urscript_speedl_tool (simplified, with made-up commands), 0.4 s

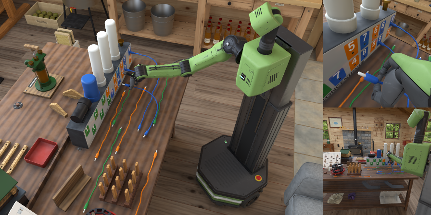R -190 1441 1371, -34 92 -20, 2 22 98, 0, tips 18 37 106, 19 53 107, 7 45 62, -10 44 55. Base. Camera 2345, 0 76 65, 100 0 0

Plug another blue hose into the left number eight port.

speedl(in_tool([-0.036, 0.186, 0.097, -0.26, -0.05, 0.62]), a=5)
rq_move(254)
set_thumb([0.000, 0.000, -0.001])
set_index([0.001, 0.001, 0.000])
set_middle([0.000, 0.000, 0.000])
set_ring([0.000, 0.000, 0.000])
set_base([0.000, 0.000, 0.000])
